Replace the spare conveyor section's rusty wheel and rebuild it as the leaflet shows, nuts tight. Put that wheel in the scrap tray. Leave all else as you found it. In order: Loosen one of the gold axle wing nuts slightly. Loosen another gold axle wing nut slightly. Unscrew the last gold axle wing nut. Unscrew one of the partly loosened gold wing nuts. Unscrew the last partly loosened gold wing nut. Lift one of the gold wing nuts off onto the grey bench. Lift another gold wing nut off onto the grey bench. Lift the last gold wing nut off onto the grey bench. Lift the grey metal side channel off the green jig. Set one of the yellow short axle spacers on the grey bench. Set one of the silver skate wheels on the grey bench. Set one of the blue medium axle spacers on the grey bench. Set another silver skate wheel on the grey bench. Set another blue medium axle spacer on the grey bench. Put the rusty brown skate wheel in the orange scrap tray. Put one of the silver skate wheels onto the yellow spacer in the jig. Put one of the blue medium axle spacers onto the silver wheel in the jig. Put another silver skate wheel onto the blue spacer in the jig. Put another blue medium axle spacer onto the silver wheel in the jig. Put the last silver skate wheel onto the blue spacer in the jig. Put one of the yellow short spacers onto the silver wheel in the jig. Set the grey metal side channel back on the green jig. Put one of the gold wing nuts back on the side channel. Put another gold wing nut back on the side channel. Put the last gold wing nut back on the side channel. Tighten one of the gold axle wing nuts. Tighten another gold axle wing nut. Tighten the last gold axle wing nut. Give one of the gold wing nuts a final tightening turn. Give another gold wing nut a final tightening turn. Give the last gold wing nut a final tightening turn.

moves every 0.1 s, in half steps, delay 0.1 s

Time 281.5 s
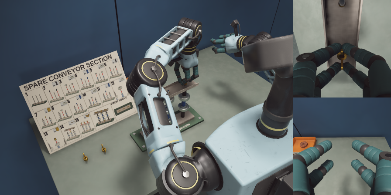C544 R566670505452544576585500553029t519477631i519523631m481524631r481477631e635701431 L528683461499600500447500585000t519507631i519492631m481493631r481507631e493628393

hold
L500502496500546500500e502502502
L500502496500592498500
L500502496500626498500
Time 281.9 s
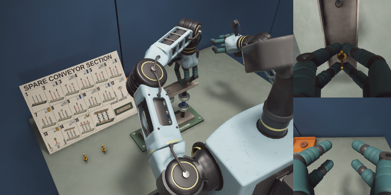C544 R566670505452544576585500553029t519477631i519523631m481524631r481477631e635700431 L528683461499600500452500588000t519507631i519492631m481493631r481507631e493628393

L500502496500634500500
L500502496500638500500
L500502496500638500500t500491496r500484492
L498502496500638500500
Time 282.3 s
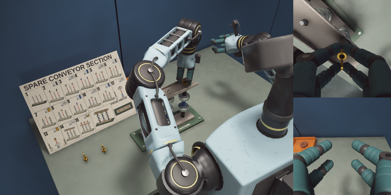C544 R566670505452544576585500553029t519477631i519523631m481524631r481477631e635700431 L529683461500600500538500593000t519507631i519492631m481493631r481507631e492630393

L498502496500638500500
L498502496500638500500
L498502496500630500500
L498502496500592500500
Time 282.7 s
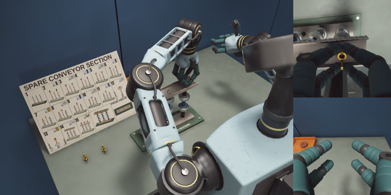C544 R566670505452544576585500553029t519477631i519523631m481524631r481477631e635700431 L529683461500600500594500535000t519507631i519492631m481493631r481507631e491632394

hold
hold
hold
hold
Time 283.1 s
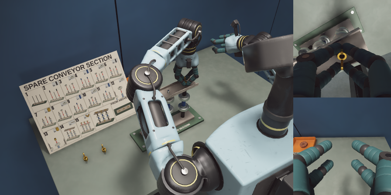C544 R566670505452544576585500553029t519477631i519523631m481524631r481477631e635700431 L529683461500600500600500506000t519507631i519492631m481493631r481507631e491633394

L498498496
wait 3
Lt500493497i500514493m500512494r500486493
L498500496t500497499i500506498m500505498r500494498
Lt500501500i500499500m500499500r500501500
Lt500503500i500497500m500497500r500503500
Lt500504500i500495500m500495500r500505500
Lt500507500i500493500m500493500r500507500
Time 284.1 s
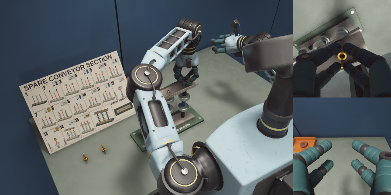C544 R566670505452544576585500553029t519477631i519523631m481524631r481477631e635700431 L529683461500600500600500506002t519509631i519490631m481491631r481509631e491633394

Li500495500m500495500
Lr500503500
Lt500501500
hold
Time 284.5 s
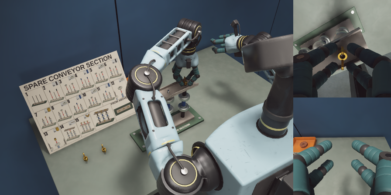C544 R566670505452544576585500553029t519477631i519523631m481524631r481477631e635700431 L528683461500600500600500506015t519516631i519485631m481485631r481515631e491633394

hold
L498478496
L498458496
L492446494
L481448487
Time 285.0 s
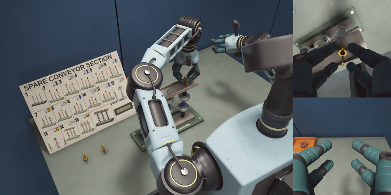C544 R566670505452544576585500553029t519477631i519523631m481524631r481477631e635700431 L528679461500600500600500505015t519516631i519485631m481485631r481515631e492632394

L457464476500498500500
L432482464500494500500
L409494453500492500500
L393500446500490500500
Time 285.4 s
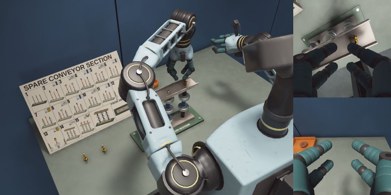C544 R566670505452544576585500553029t519477631i519523631m481524631r481477631e635700431 L520674457499600500600500507015t519516631i519485631m481485631r481515631e486629391

L385500441498490500500
L383500439498490500500
L381500439498490500500
L381500439498488500500
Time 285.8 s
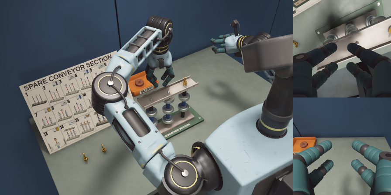C544 R566670505452544576585500553029t519477631i519523631m481524631r481477631e635700431 L501674448500600501599500513015t519515631i519485631m481485631r481515631e470629380

L381500439498488500500e438506428
L381500439498490500500e446506429
L383500439498490500500
L383500439498490500500
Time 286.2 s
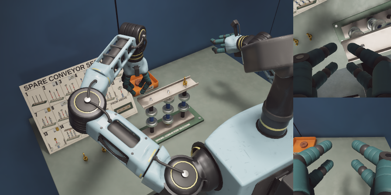C544 R566670505452544576585500553029t519477631i519523631m481524631r481477631e635700431 L480674438500600500598500520015t519515631i519485631m481485631r481515631e457630367

L385502441498488502500
L387506443498488502500
L397522448498488502500
L410542455500486500500
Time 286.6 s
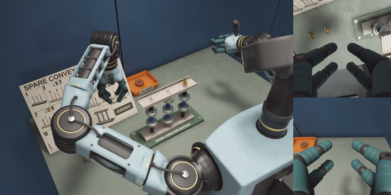C544 R566670505452544576585500553029t519477631i519523631m481524631r481477631e635700431 L460674428500600500596500527015t519515631i519485631m481485631r481515631e450633354

L436572466500486500500
L459596476500486502500e486532471
L477614485500486502500e489534483
L486622491500484502500e492534492
